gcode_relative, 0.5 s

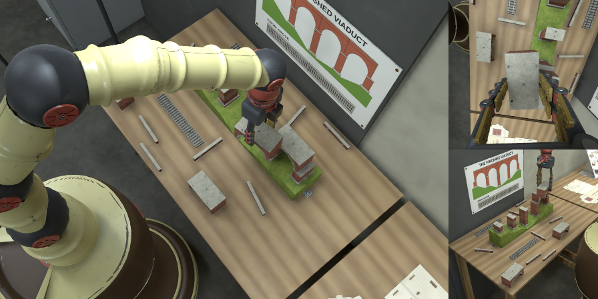R 561 -109 295, 0 0 -100, 98 21 0, 57. Base. Camera 223 -429 1298, 22 31 -93, 78 -63 -3

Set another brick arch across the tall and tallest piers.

G91 G1 X68.7 Y56.1 Z-25.2 A0.0 B0.1 C-10.9 S47.8
